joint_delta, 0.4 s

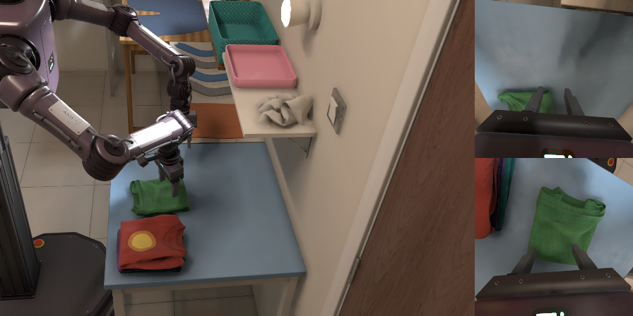R joints 55 29 -78 82 -75 -26 108, 461 -100 82, 0 8 -100, -45 89 7, 72. L joints 63 29 -84 77 -66 -13 41, 514 82 108, 4 -23 -97, 100 0 4, 42. Torso joints 830. Base. Camera 407 -1314 1203, 17 76 -63, 99 -15 9

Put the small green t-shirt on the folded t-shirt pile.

R522522494481508557320488 L503452498453485511503500 B500500500
